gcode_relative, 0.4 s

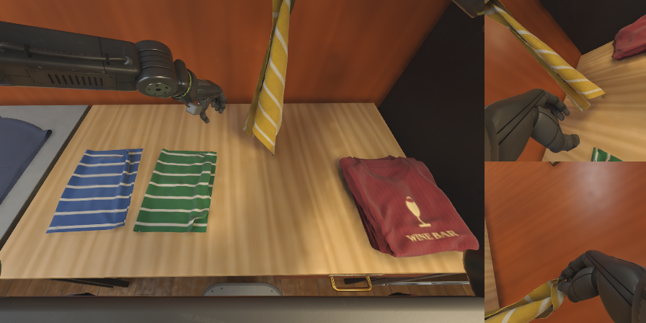R 650 -81 1339, 48 0 -88, 75 52 41, 0, tips 13 39 102, 18 47 105, 3 45 104, -11 42 103, -23 43 92. L 536 76 1085, 9 0 -100, -76 65 -7, 34, tips 13 -16 105, 18 -62 105, 3 -62 105, -11 -63 102, -23 -64 92. Base. Head 0 54. Camera 128 0 1445, 58 0 -82, 0 -100 0

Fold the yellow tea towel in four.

T1 G91 G1 X-0.6 Y0.0 Z17.4
T2 G91 G1 X0.5 Y0.2 Z17.5 A0.0 B0.0 C0.0 S33.8
